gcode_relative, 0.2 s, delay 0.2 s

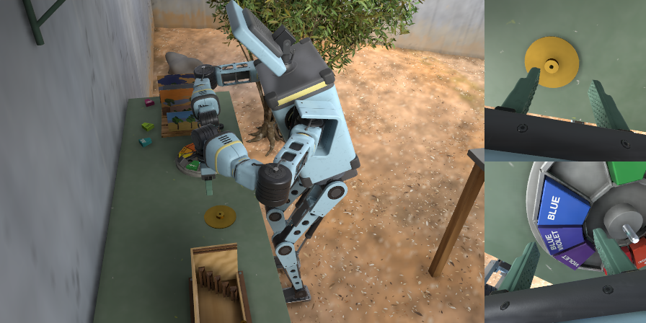R 361 -15 51, -11 -20 -97, 88 -48 0, 69. L 405 288 142, 1 0 -100, 3 -100 0, 62. Base. Camera 400 1376 1071, -8 -79 -61, -99 11 -1

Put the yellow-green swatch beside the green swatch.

T1 G91 G1 X33.6 Y-19.4 Z12.2 A0.5 B-0.3 C-15.7 S73.7
